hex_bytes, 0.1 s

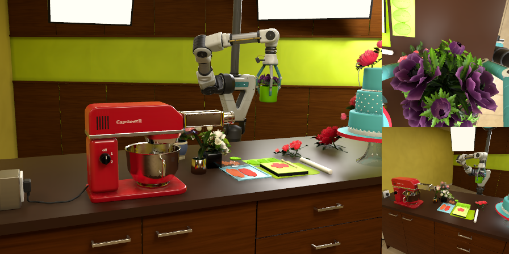R 410 187 2127, -1 100 0, 6 0 100, 83, tips 0 -53 199, 40 25 199, -37 23 199. Base. Camera 495, 0 17 99, 100 -1 0

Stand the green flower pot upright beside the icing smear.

8008008008008008009CE8008008008008008008008008007F46E8800
